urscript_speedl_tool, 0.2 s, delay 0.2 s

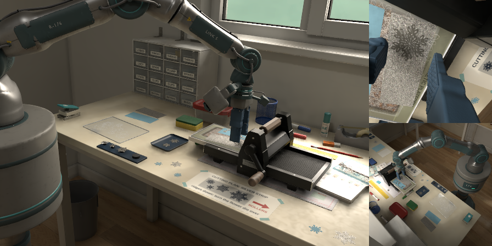R 179 467 1044, -4 100 -7, -48 -8 -87, 53. Base. Camera 558, 1 38 93, 100 -4 0

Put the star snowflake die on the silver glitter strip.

speedl(in_tool([-0.208, 0.099, -0.035, -0.06, 0.06, -0.18]), a=5)
rq_move(114)
set_base([0.000, 0.000, 0.00])
